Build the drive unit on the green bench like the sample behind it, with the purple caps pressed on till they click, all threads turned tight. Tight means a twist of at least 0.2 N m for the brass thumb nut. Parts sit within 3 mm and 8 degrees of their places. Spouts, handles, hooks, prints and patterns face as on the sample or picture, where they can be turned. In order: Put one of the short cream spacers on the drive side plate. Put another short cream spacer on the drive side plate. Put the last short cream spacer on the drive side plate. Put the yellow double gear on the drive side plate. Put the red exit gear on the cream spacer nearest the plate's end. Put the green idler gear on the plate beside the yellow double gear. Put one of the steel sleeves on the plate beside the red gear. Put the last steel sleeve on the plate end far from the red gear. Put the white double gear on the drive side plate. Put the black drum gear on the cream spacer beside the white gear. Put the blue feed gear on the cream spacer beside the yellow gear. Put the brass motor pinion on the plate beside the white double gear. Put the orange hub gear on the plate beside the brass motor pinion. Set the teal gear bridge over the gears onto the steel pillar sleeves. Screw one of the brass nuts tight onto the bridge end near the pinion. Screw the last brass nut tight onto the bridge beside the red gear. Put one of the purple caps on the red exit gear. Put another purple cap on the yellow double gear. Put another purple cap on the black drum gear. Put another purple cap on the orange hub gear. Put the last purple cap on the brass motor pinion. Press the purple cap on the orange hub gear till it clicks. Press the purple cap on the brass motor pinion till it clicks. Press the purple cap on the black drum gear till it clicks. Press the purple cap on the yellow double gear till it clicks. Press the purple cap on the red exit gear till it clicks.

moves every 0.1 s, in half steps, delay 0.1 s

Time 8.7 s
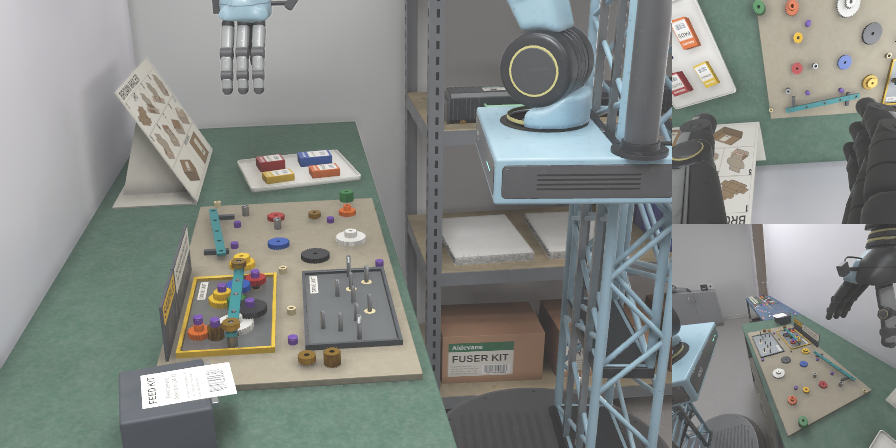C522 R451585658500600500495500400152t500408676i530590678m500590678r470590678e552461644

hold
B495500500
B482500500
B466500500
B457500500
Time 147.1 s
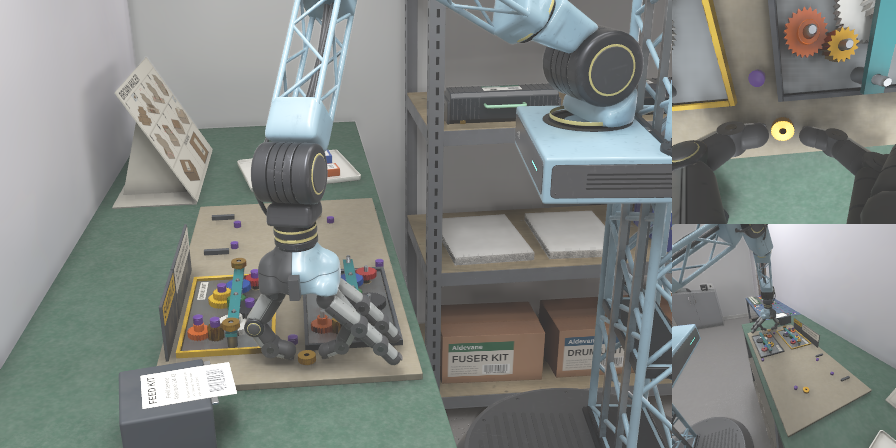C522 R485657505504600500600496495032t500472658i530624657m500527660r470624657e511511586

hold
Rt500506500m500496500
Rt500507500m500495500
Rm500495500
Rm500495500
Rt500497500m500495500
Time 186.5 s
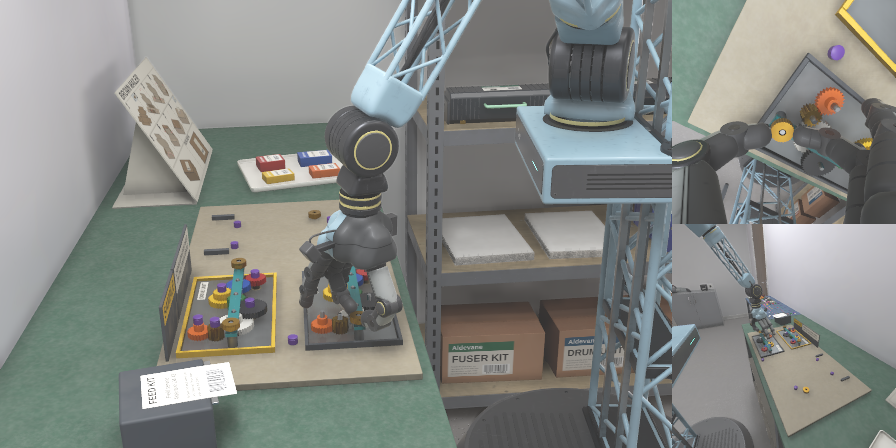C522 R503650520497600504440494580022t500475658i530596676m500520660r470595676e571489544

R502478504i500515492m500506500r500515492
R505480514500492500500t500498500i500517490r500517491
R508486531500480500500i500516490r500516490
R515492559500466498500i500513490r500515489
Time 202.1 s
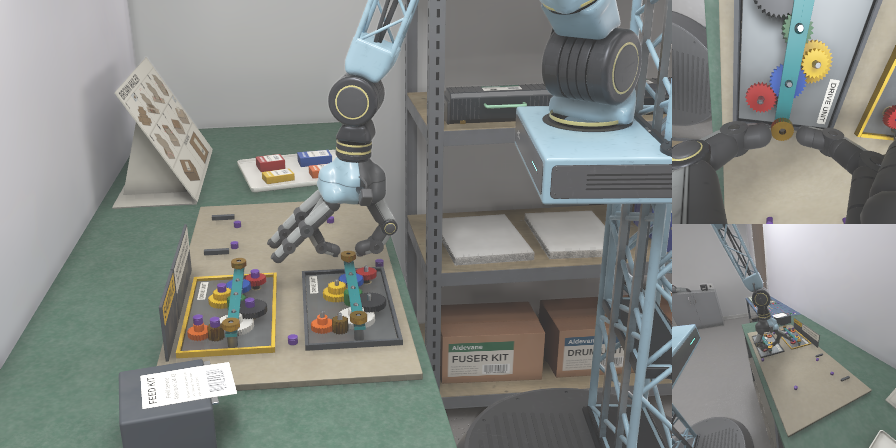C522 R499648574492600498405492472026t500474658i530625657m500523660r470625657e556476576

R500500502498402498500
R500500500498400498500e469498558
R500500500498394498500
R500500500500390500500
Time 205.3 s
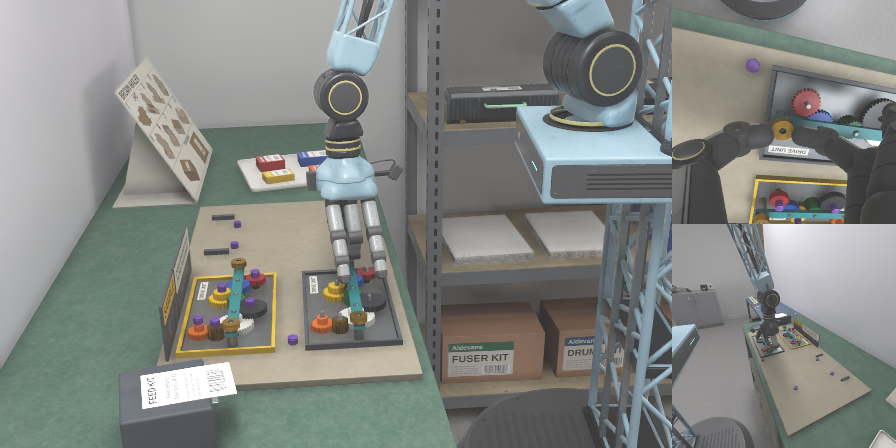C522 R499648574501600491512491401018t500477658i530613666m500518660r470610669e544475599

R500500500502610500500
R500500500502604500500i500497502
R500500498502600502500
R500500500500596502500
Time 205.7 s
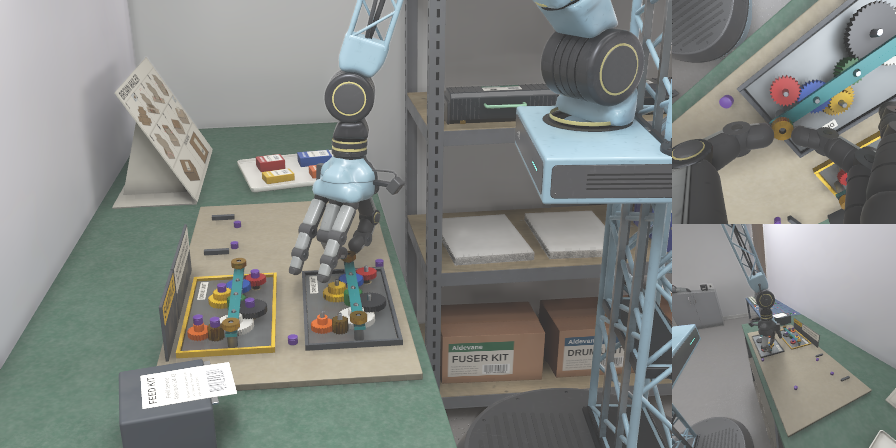C522 R499648574495600493437492423018t500477658i530610668m500518660r470608670e550475588

R500500500500592500500e532510430
R500502500500592500500
R500502498502592500500
R500500498502592502500
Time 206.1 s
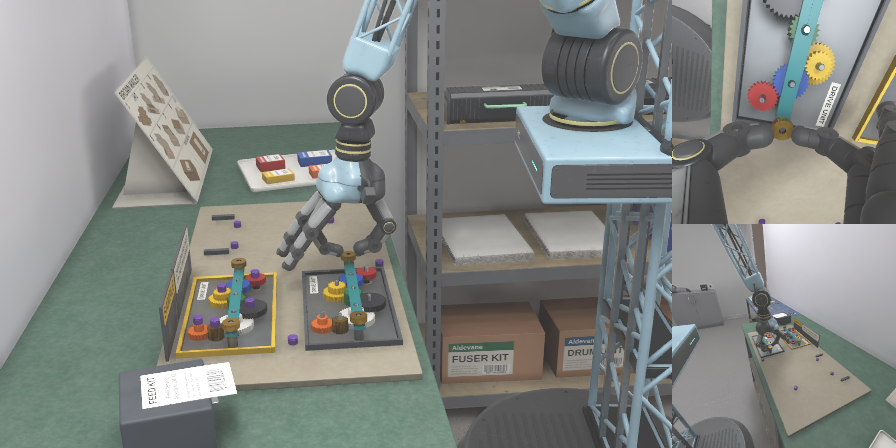C522 R498648574492600498402492482018t500477658i530609669m500518660r470608670e556476574

R500500498502592502500
R500502498502592502500
R500502500500592500500
R500502500500592500500e533544420
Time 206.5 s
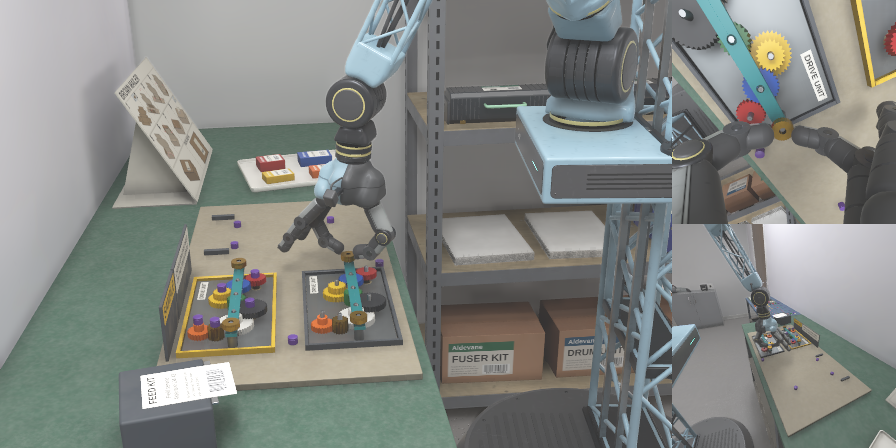C522 R499648574492600504413491549018t500477658i530609669m500518660r470608670e564482558

R500502500502592500500
R502502500502592500500
R502502500502594500500
R502502502500594500500i500499500r500499500
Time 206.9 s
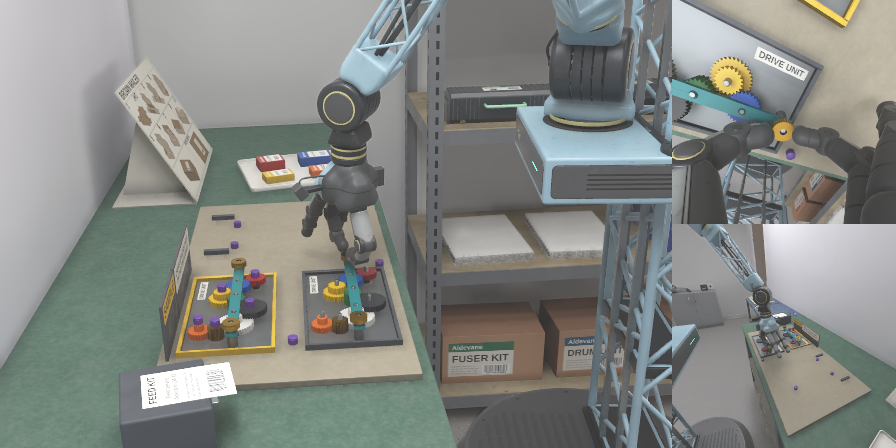C522 R499648574497600508464492593018t500478658i530609669m500519661r470608670e570491542

R502502500500592502500e513550447
R502502500500592502500i500499501r500499500
R502502500502592500500i500498501r500499501
R502502500500594500500
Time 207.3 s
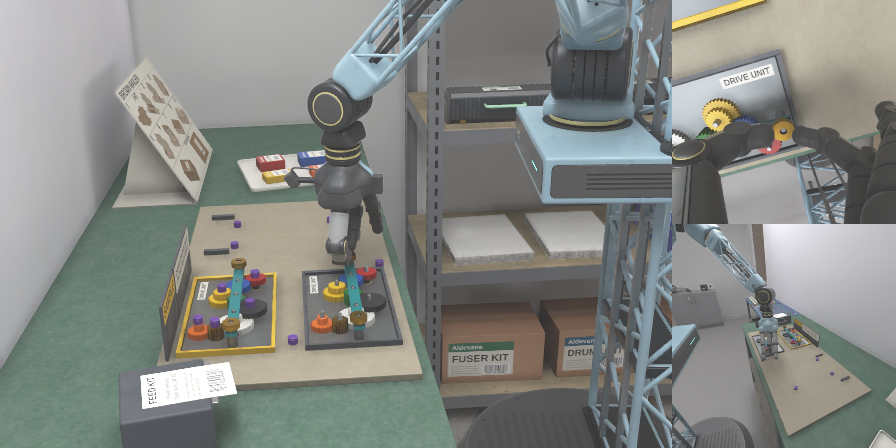C522 R499648574502600508531492595018t500478658i530608670m500519661r470606670e573501531

R500500502500594500500i500499500e500542468
R500500502500596500500i500499500r500499500
R500502500500586500500
R500502500500570500500e497526484
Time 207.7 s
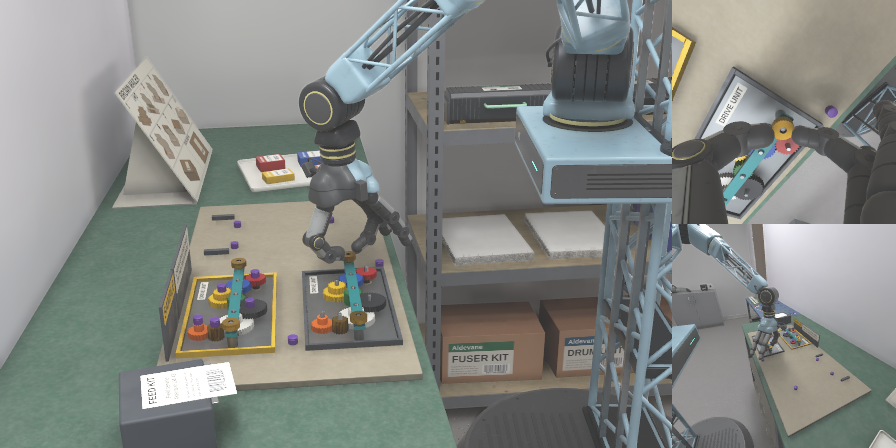C522 R499648574507600505585491552018t500478658i530605671m500519661r470605671e573510525

R500500500500544500500
R500500500500518500500
R500502502500504500500
hold
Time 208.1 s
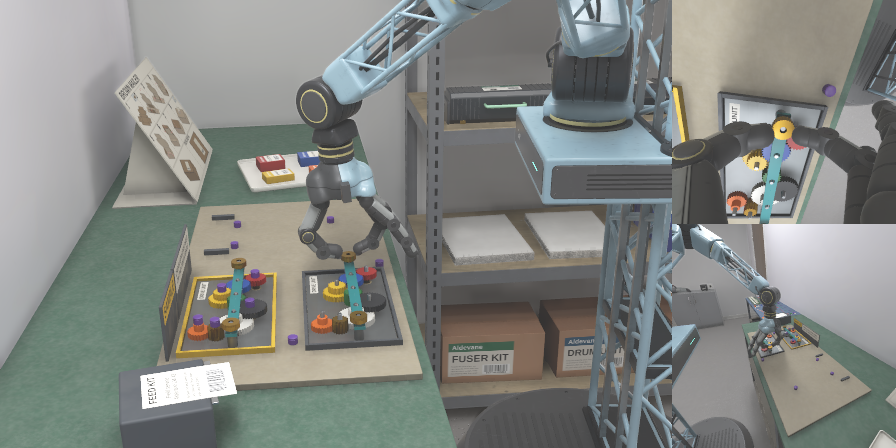C522 R499648574508600501598491519018t500478658i530604671m500519661r470605671e573513522

Ri500501500
R500500502500496500500t500501500m500498499
R500500500500492500500t500499500i500499500m500500501
R500500500500478500500i500499500m500501500
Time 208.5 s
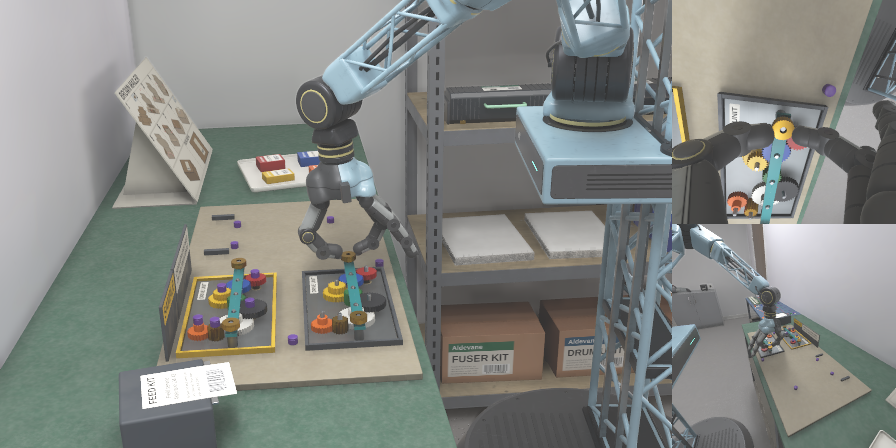C522 R499648574508600502598491520018t500478658i530606671m500519661r470605671e573513522

R500500500500460500500e502488506
R500498502500438500500t500498500m500502500
R500498502500416498500t500497500i500508496m500505500r500507496e503472518
R500500502500406498500t500498500i500511493m500504500r500512492
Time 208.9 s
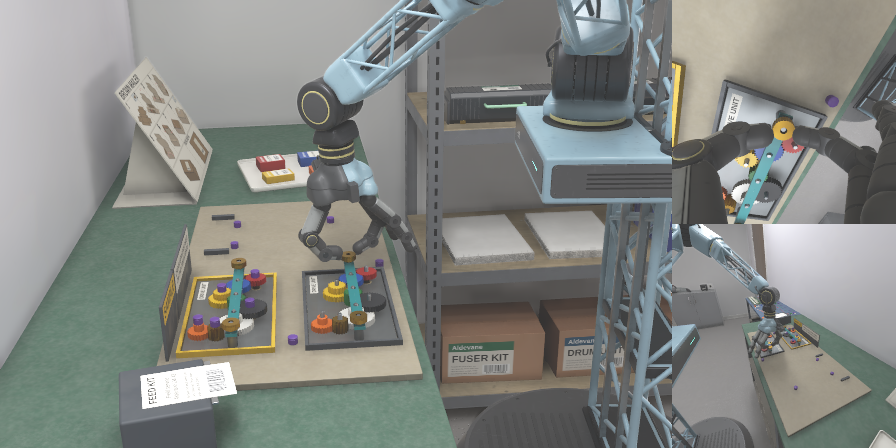C522 R499648574507600504588492546020t500477658i530604671m500520661r470605671e573510524

R500500500500406500500i500513491r500513491
R502500500500406500500i500511491m500501499r500512491e500460532
R500498500500406500500i500509493r500508493
R500498500500408500500i500506495r500505496
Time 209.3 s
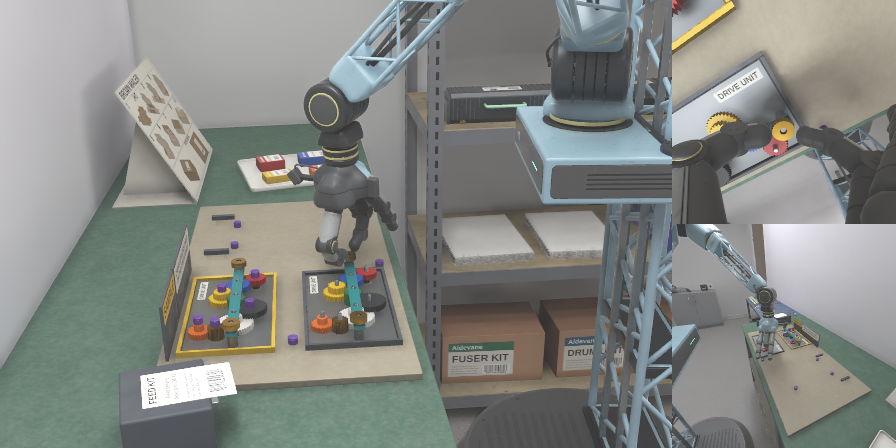C522 R499648574503600508538492592025t500475658i530618662m500523661r470619662e573502530

R500498500500408498500r500503498e491456546
R500500502500408498500i500502499
R500500500500406500500
R500498502500406500500e478454563
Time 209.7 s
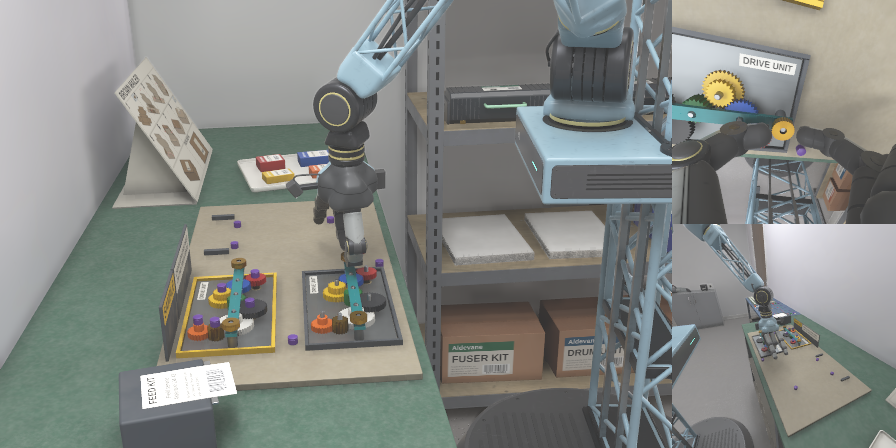C522 R499648574498600508471491595026t500474658i530624657m500524660r470625657e571493540

R502498502500408500500
R500500498500408498500
R498500500500408498500r500500499
R500500502498408498500e465468578
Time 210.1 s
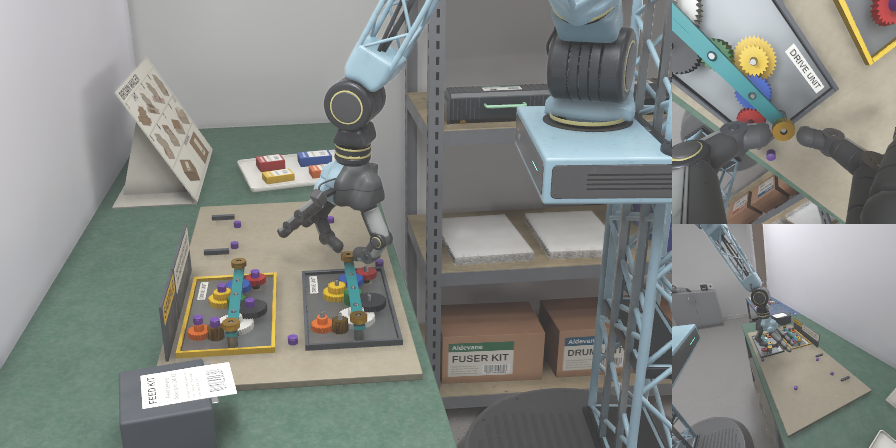C522 R499648574493600505417491554026t500474658i530625657m500524660r470624657e565483555

R502498500498408500500r500501499
R502498500498408500500r500503497
R500498500498406498500r500503497
R500500500500406498500r500505496
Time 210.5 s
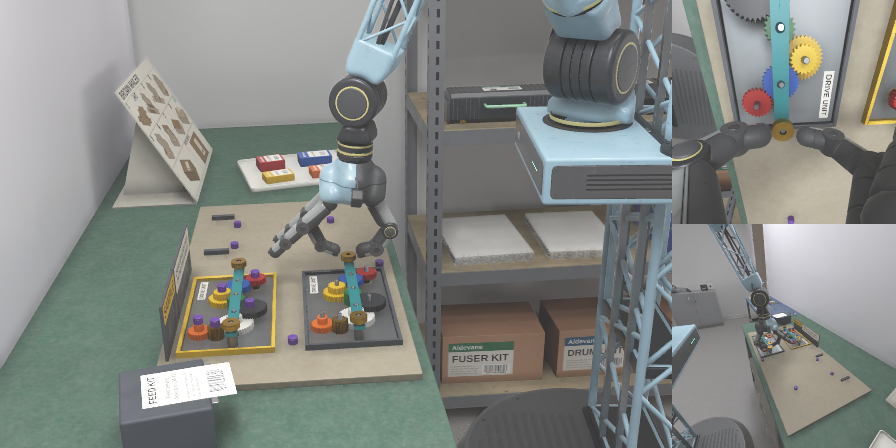C522 R499648574491600499401491489026t500474658i530625657m500524660r470621660e558477571

R498500500500406498500e466490564
R500500502498404498500e466492562
R500500502498398498500
R500500500498392500500r500502498
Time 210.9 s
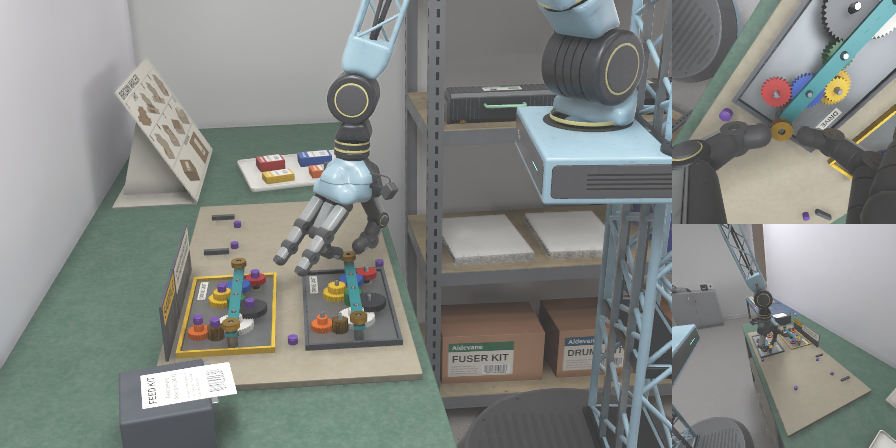C522 R499648574494600494432492427026t500474658i530625657m500524660r470623658e551475585

R500500500498390500500
R500500502498390498500
R502500502500390498500e473506543
R500500500500390500500
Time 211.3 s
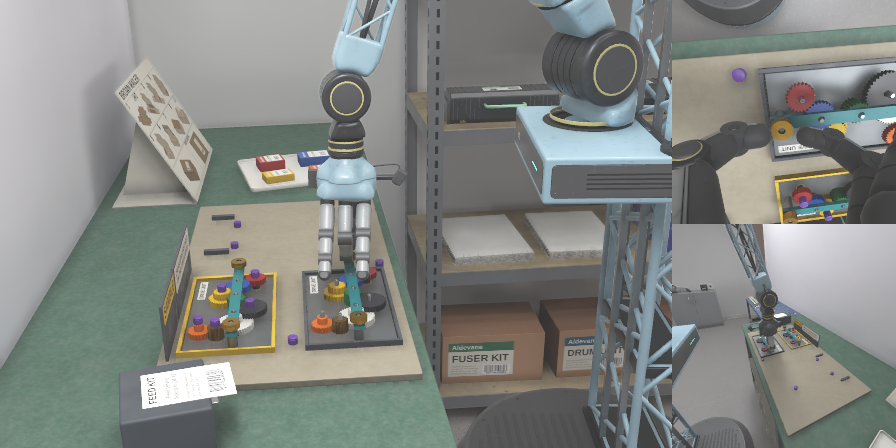C522 R499648574500600492506492401026t500474658i530625657m500524660r470623659e545475598

R502500498498388500500
R500500502498388498500e478510533
R498500502500390498500
R500500498500390500500
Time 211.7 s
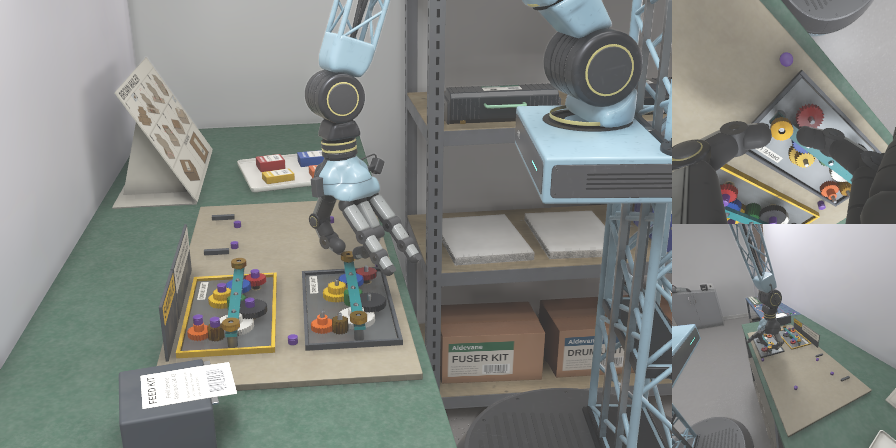C522 R499648575507600494577491437026t500474658i530625657m500524660r470623659e540477605

R502500500500398500500
R500500502500418500500
R500500500500446500500
R500500498500474500500
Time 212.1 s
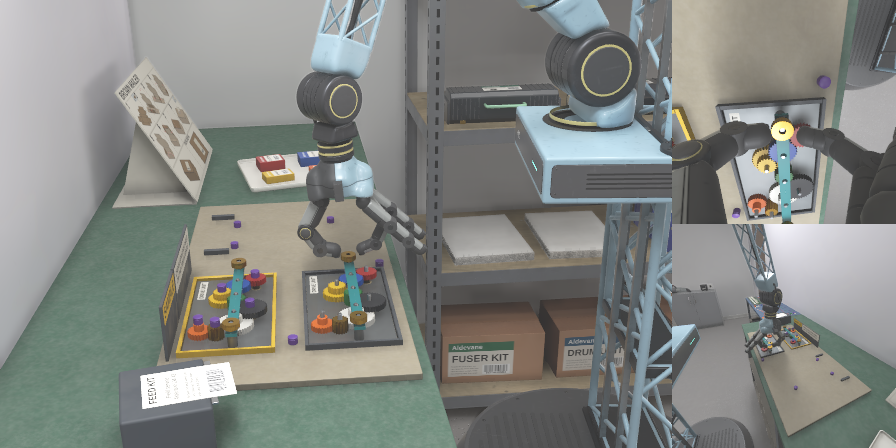C522 R499648575509600501599491505026t500474658i530625657m500524660r470623659e536479610

hold
hold
hold
R500500502500506500500t500503500m500497500r500502498
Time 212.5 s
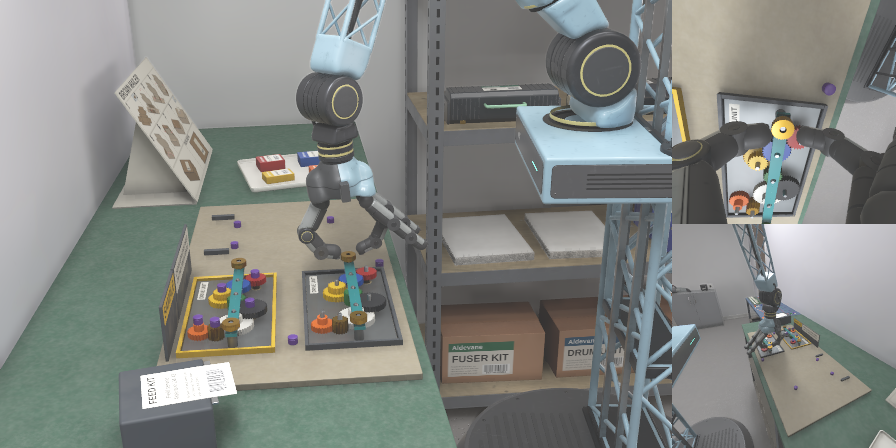C522 R499648575509600502598491517026t500474658i530625657m500524660r470623659e536479611

R500500502500510500500t500505500m500495500
R500500500500512500500
R500500500500516500500t500504500m500495500
R502500500500532500500t500498500m500495500
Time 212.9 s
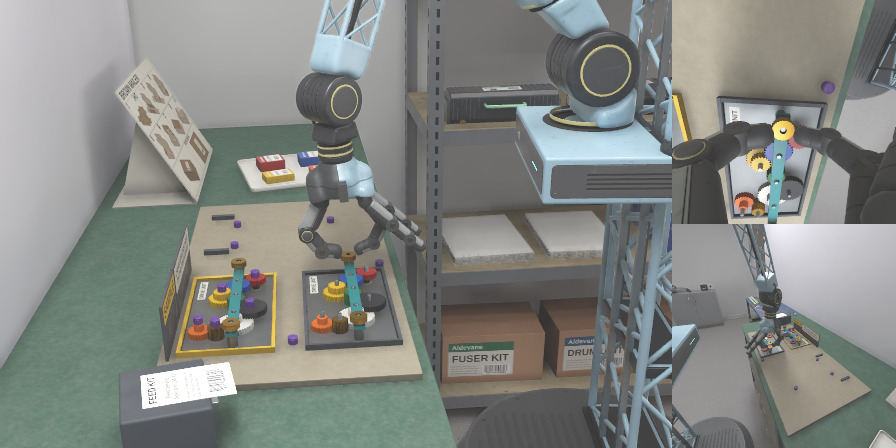C522 R499648575509600501599491511019t500477658i530625657m500520660r470622660e536479611

R502500500500552500500t500500499i500499501m500498499e509496484
R502502500500580500500t500502498i500496504m500497497r500499501
R500500500500602500500i500493506m500498498r500496503
R500500502500614500500t500504499i500493506m500497499r500495504
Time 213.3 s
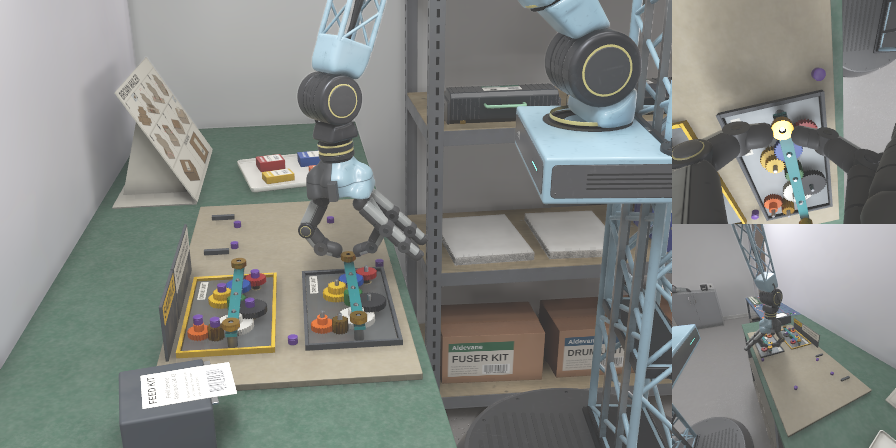C522 R499648575508600498596491474018t500477658i530624658m500518660r470621660e538478608

R500500500500616500500i500494505r500495504e522490465
R500500500500616500500i500495504r500494505
R502500500500614500500t500503499
R502500500500614500500r500498502
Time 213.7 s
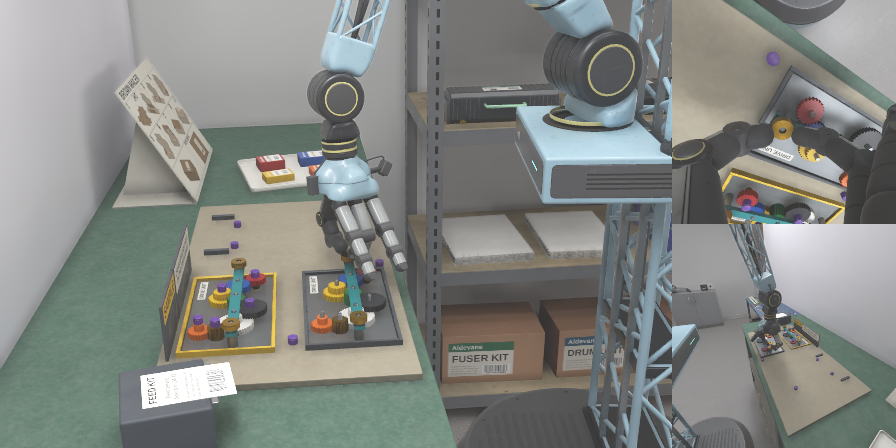C522 R499648574504600492544491411018t500477658i530616665m500518660r470616665e542476602

R502502500502614500500
R502502498502614500500
R502500498502610500500e534500434
R502500498500604502500
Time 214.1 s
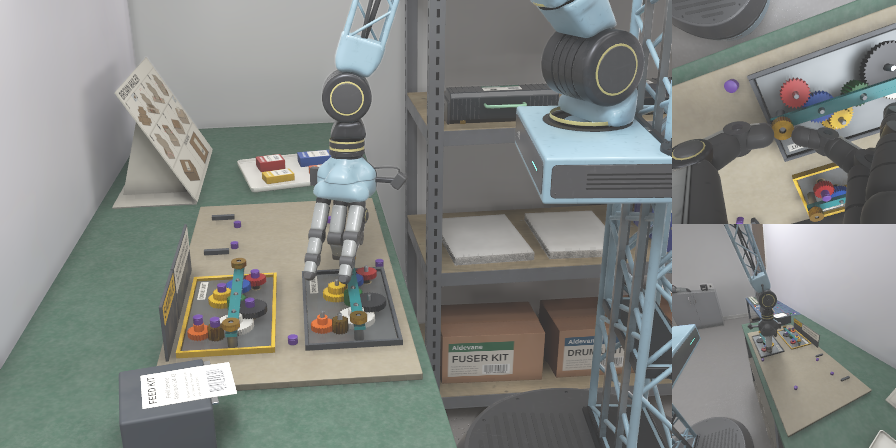C522 R498648574497600492462491408018t500477658i530614666m500518660r470612668e547475592

R500500498502598502500
R500502498502596500500
R500502498502596500500e535514422
R500500498500596502500
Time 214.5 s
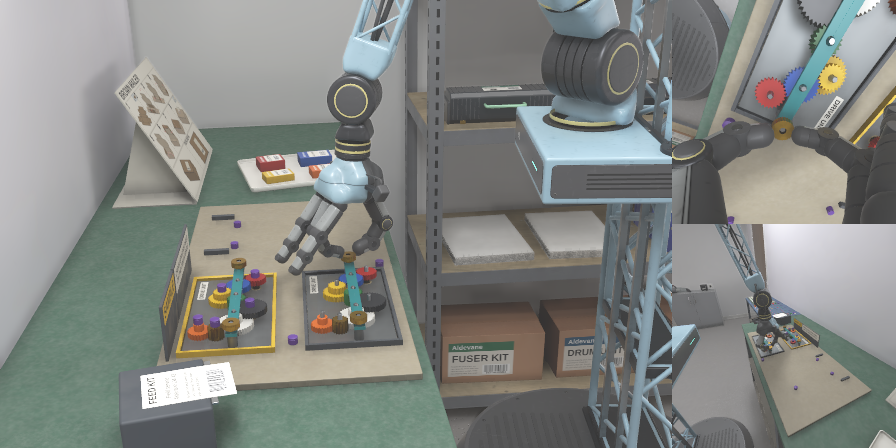C522 R499648574493600496409492459018t500477658i530614666m500518660r470611668e554476579

R500500498500594502500e539522418
R500502500502592500500
R500502500502590500500
R500500500502592502500m500495498
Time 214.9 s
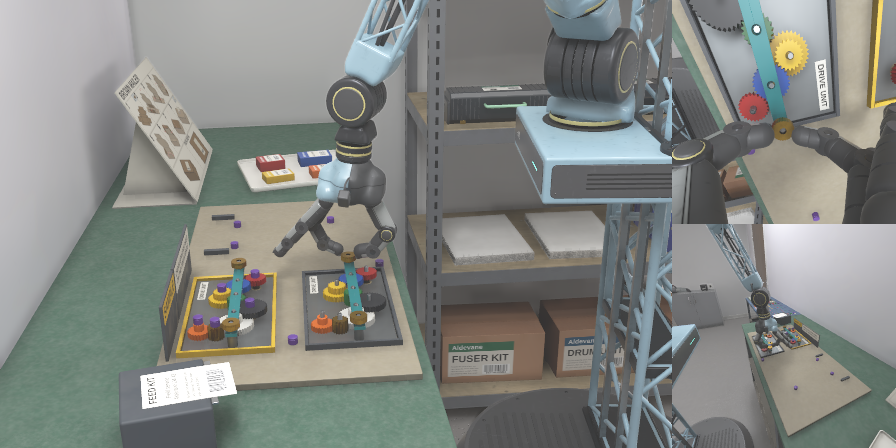C522 R499648574492600502404492527018t500477658i530614666m500519660r470611668e562480562

R500500500502592502500
R500502500502592502500
R500502500500592500500e528546428
R500502500500592500500
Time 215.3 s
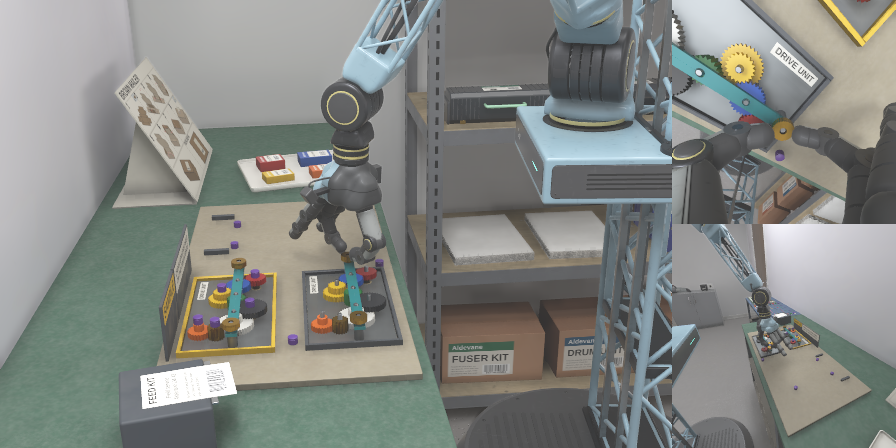C522 R499648574495600507442491581018t500478658i530614666m500519661r470611668e568488547

R500502500500592500500
R502502500502592502500
R502502500502592502500e513550449
R502502500500592500500
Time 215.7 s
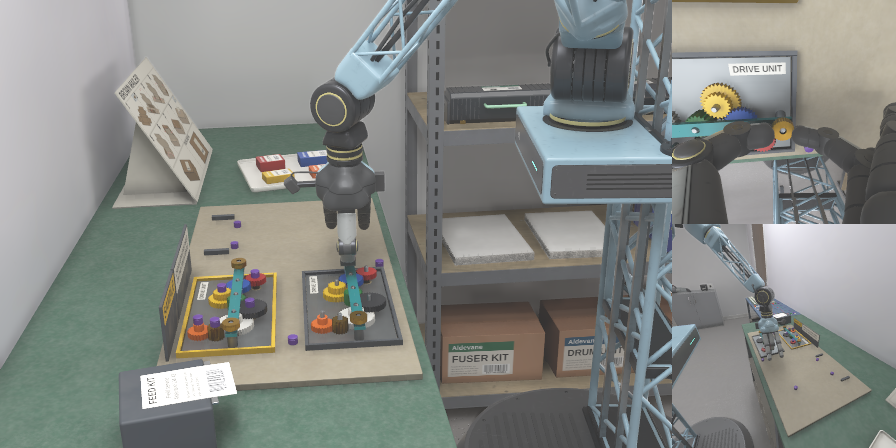C522 R499648574501600508507492599018t500478658i530614666m500519661r470611668e573498534

R500502500500592500500e502546462
R500502500500594500500
R502502500500596502500e500542470
R500502500500596502500
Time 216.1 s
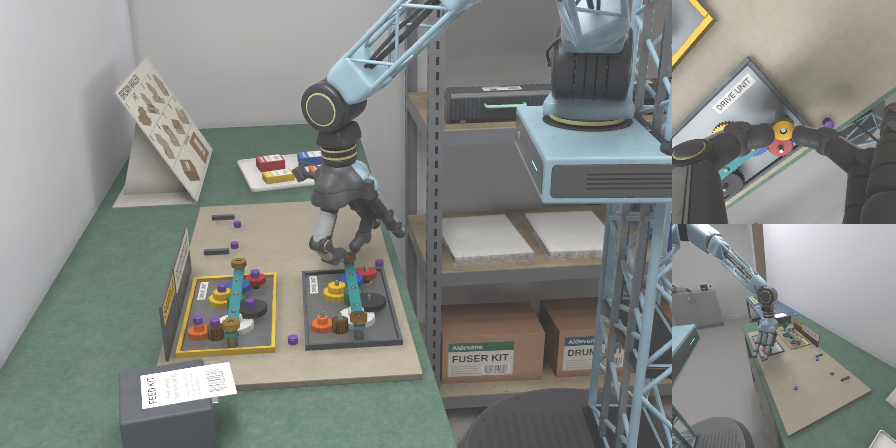C522 R499648574506600506569491572018t500478658i530614666m500519661r470611668e574507526

R502502500500594500500e497536478
R500502500500582500500
R500502500500566500500
R502502500500540500500
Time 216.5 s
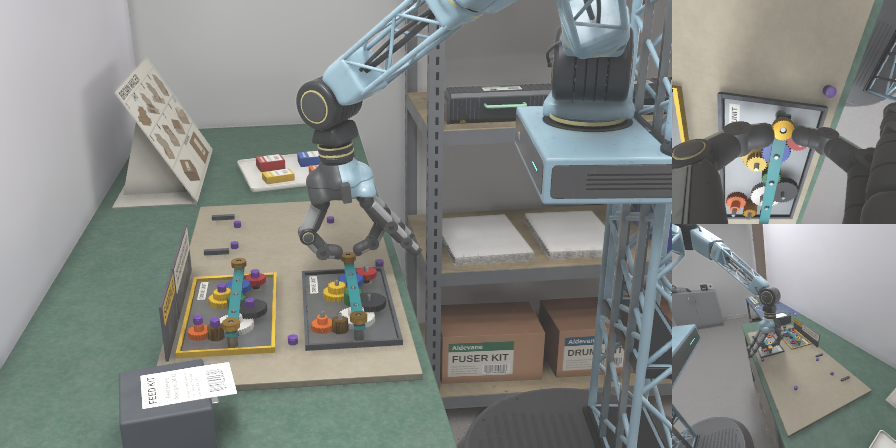C522 R499649574508600501599491514018t500478658i530614666m500519661r470611668e573515521

R502502500500516500500
hold
hold
R500500500500494500500t500502499m500497498
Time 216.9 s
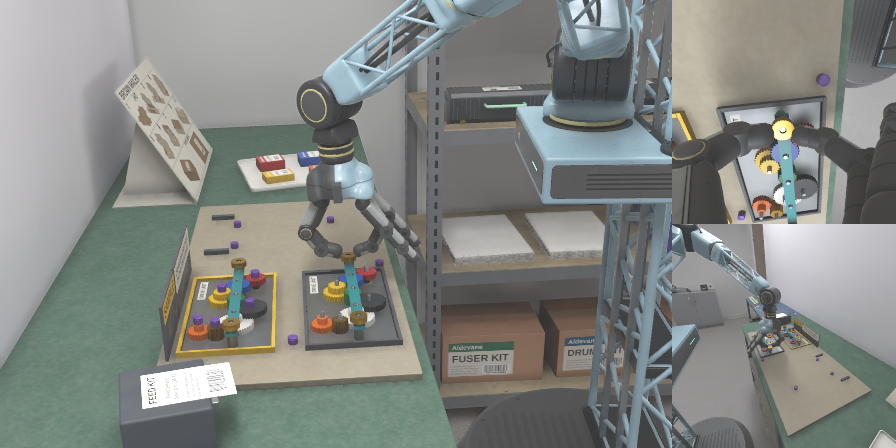C522 R499649574508600500600492495018t500477658i530614666m500518661r470611668e573516521

R500500500500488500500t500501500m500499500r500501500
R500500500500470498500t500499500m500501500e500496502
R500500500500448498500
R500500500500426500500t500498500m500502500r500500501e501480512
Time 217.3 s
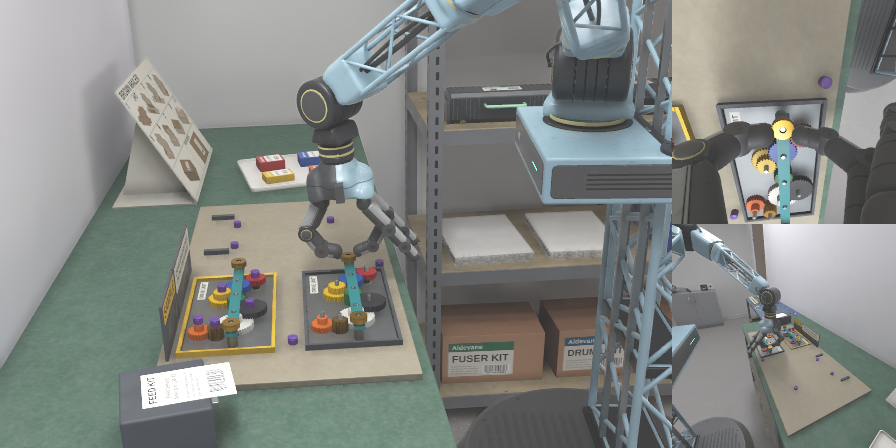C522 R499649574509600501599491505018t500477658i530614666m500518661r470611668e573515521

R502500502500412500500t500498500m500502500r500498502
R502500502500406498500t500497500i500502499m500504500r500502499e503468520
R500498502500404498500t500498500i500506495r500507494
R500498500500404500500t500499500i500507494r500511491e502462528
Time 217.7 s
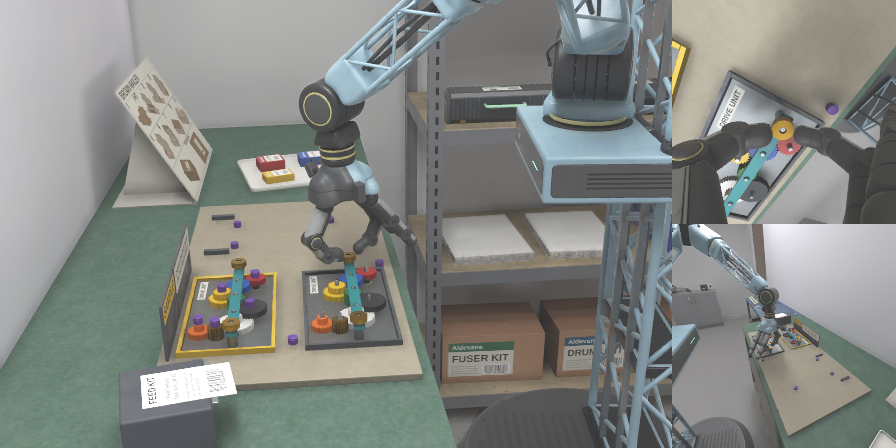C522 R499649574507600505578491561023t500475658i530615665m500521661r470611668e573509525

R500498500500406500500i500508493m500501499
R500500500500408500500i500508493r500509493
R500500500500408498500i500505496r500509492e494458542
R500500502500408498500i500505496r500505496
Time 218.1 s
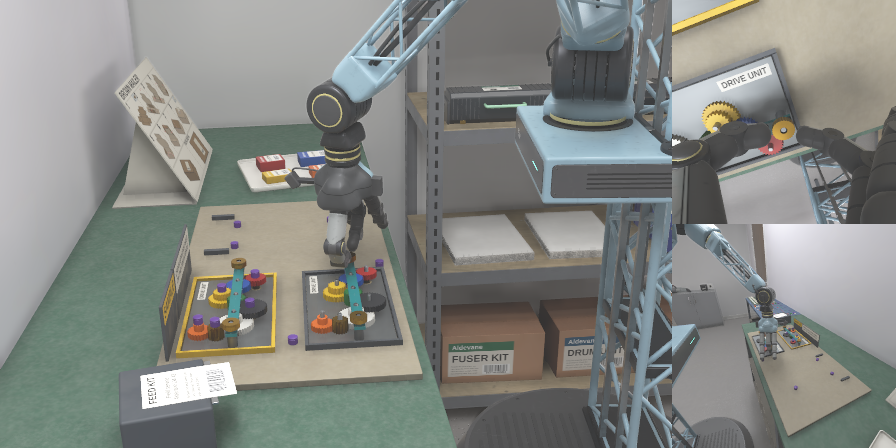C522 R499649574502600508520491598026t500474658i530620661m500523660r470619662e573500532

R500500500500408500500r500503497
R500498500500408500500e483452557
R500498502500410500500i500502498
R500500500500410498500
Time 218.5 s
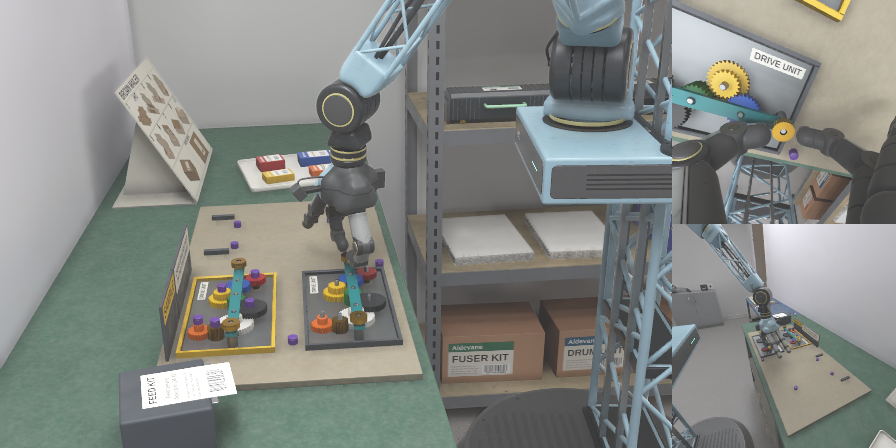C522 R499649574496600508454491588026t500474658i530623659m500523660r470624658e570490543

R500500500500408498500e470460570
R500498500498408500500i500503497
R502498500498408500500e468466576
R500498502500408498500
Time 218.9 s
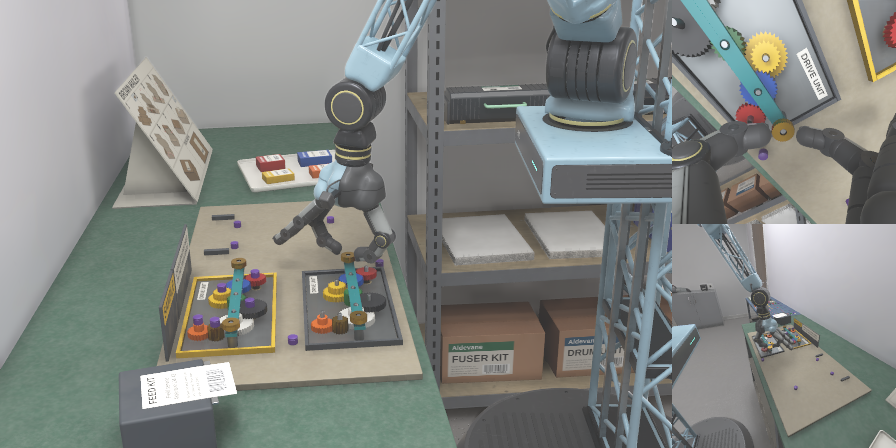C522 R499649574492600504409491540026t500474658i530622659m500523660r470624657e563482558

R500500500500408498500
R500500500498406498500
R500498502498404498500
R500498500498402498500
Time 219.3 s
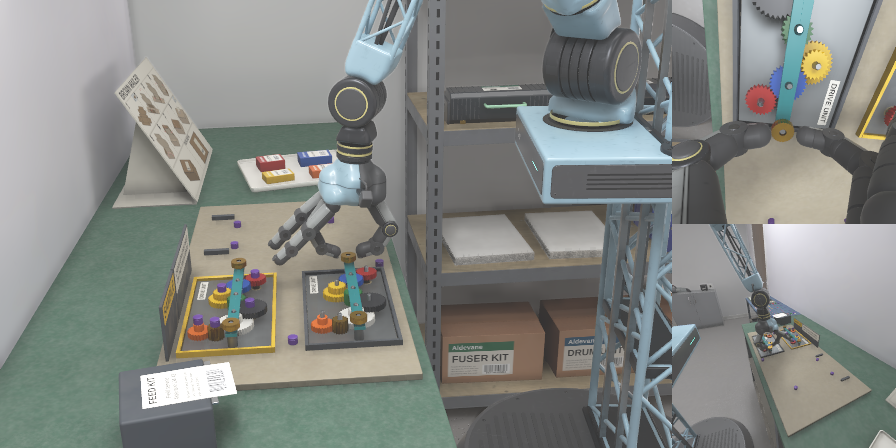C522 R499649574492600498404491472026t500474658i530622659m500523660r470624657e556477573

R500500500498400500500
R500500502498398500500e468496562
R500500502498394498500
R500500498500390498500
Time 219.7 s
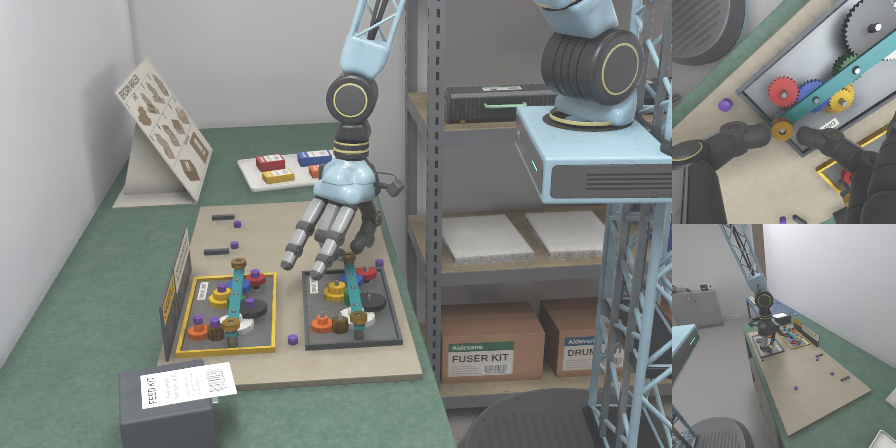C522 R499648574495600493448491415026t500474658i530622659m500523660r470624657e549475588

R500500502500386498500
R502500502498386498500
R500500500498386500500e475508543
R500500500498386500500
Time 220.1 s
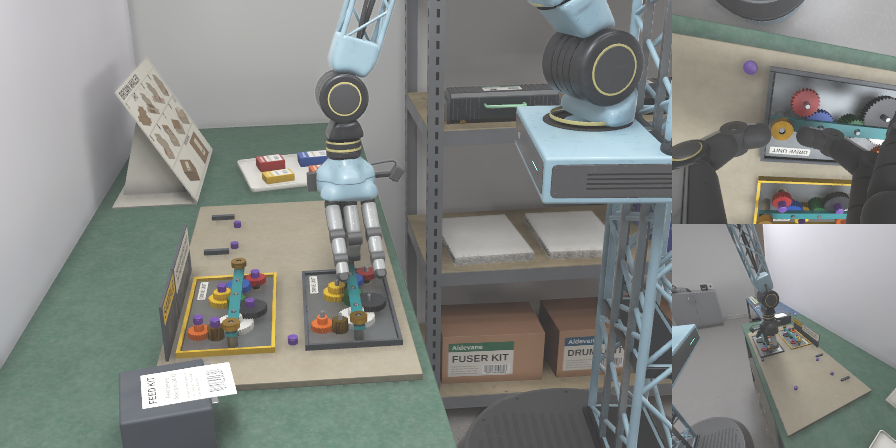C522 R499648574503600492529492405026t500474658i530622659m500523660r470624657e543475599

R502500498500388500500
R498500502500408500500
R500500502500432498500e487506513
R500500500500462498500
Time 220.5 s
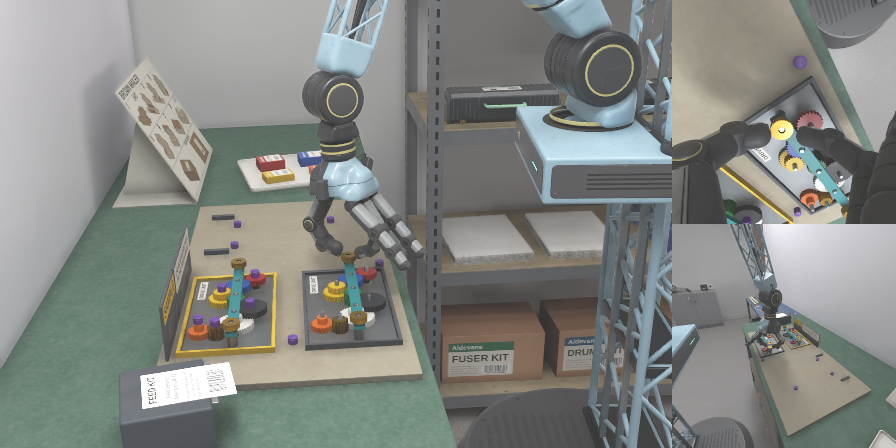C522 R499648575507600496588492453026t500474658i530622659m500523660r470624657e539477606

hold
hold
hold
R500500500500504502500t500503500i500502498m500497500
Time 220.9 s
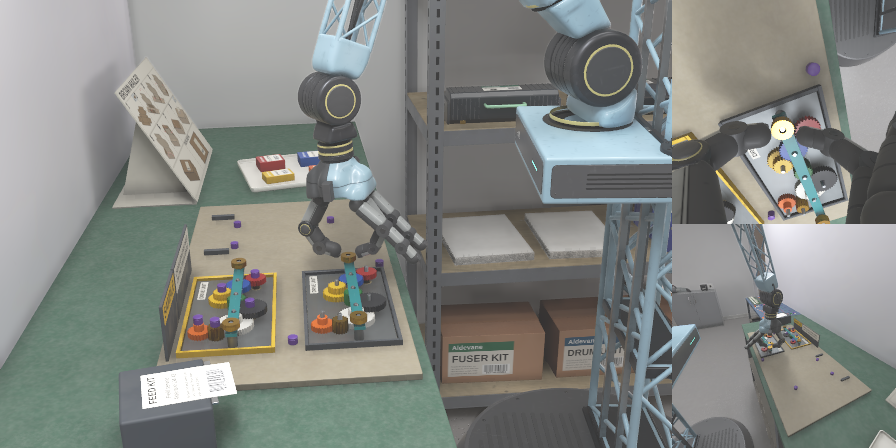C522 R499648575509600498595491469026t500474658i530622659m500523660r470624657e538478606

R500500500500508500500t500505500m500495500
R502500500500512500500t500505500
R500500500500518500500t500504500i500503497m500495500
R502500500500532500500t500499499m500495500
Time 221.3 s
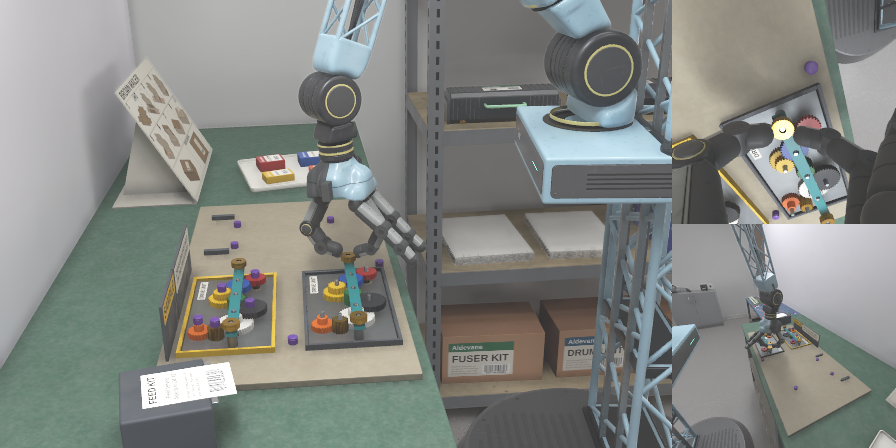C522 R499648575508600497593491464019t500477658i530621660m500519660r470624657e538478606

R502500500500552500500t500500499m500499499
R502502500500578500500t500502498i500501499m500497498r500496504
R500502500500602500500i500498502r500493506
R502500500500612500500t500503499i500496503m500496499r500493506e524492463
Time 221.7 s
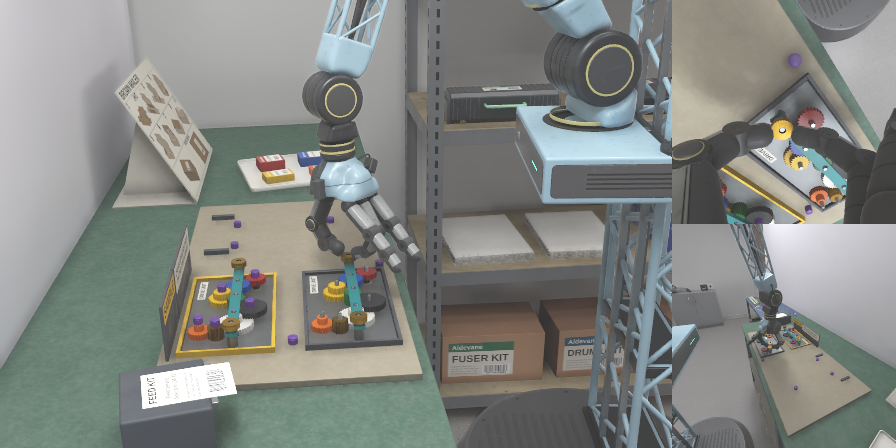C522 R499648574506600494573491432018t500477658i530620661m500518660r470624657e540477604

R502500500500614500500i500496503r500493505
R502500500500614500500m500496498r500493505
R502500500502614500500i500495504r500493505
R500500500502612500500i500495504r500492505
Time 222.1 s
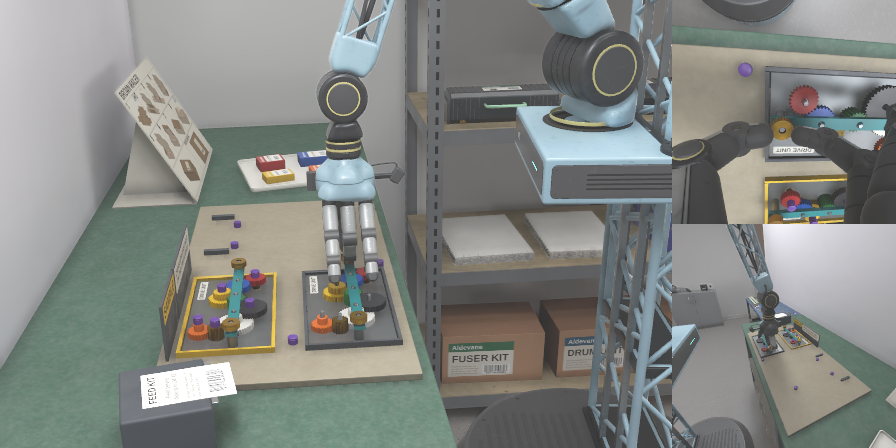C522 R499648574500600491499491400018t500477658i530616664m500518660r470615665e545475596

R500500498502610502500i500497502e532500436
R500500500500604502500i500501499r500495503
R500500498500598502500e534508432
R500500500500594500500
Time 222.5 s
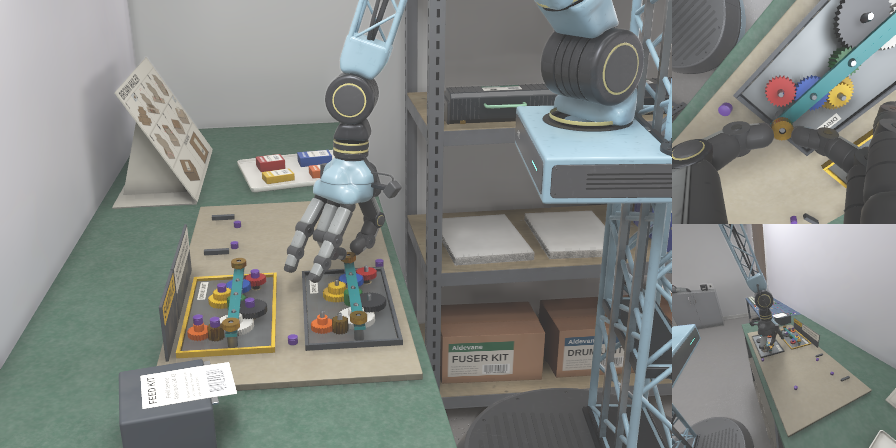C522 R499648574494600494427491432018t500477658i530610669m500518660r470607670e551475584

R502500498502594500500
R500500500502594500500
R500500500502594502500
R500500500502592502500
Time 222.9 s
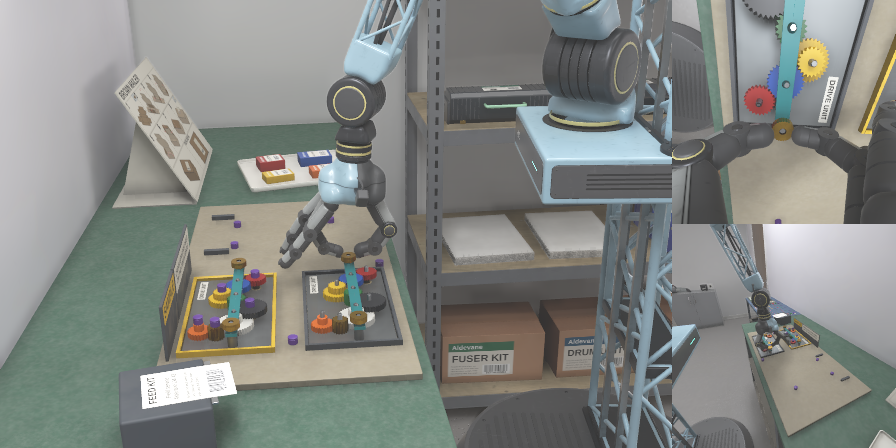C522 R499649574492600499400492495018t500477658i530610669m500518660r470606671e558478569

R500502500502590502500
R500502500500590502500e535538418
R500500500500592502500
R502500500500592500500
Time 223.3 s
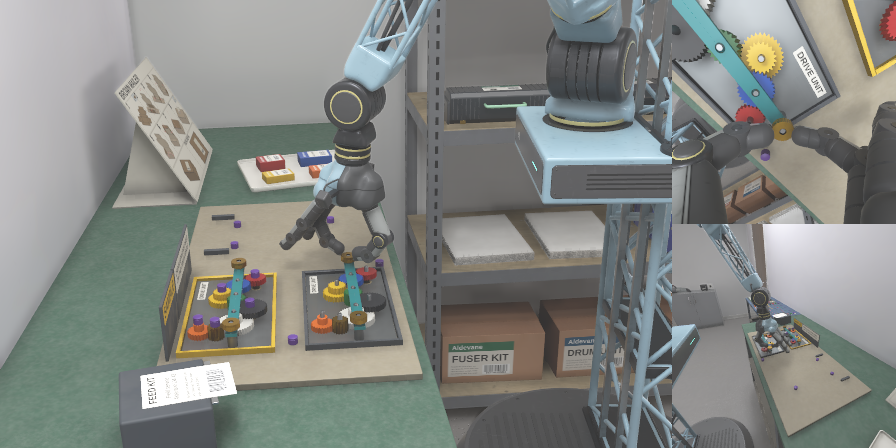C522 R499649574493600505420492559018t500477658i530610669m500518660r470606671e566484553

R502502500502590500500
R502502500502590500500
R502502500502592502500e519552441
R500502500500592502500i500504497m500494497
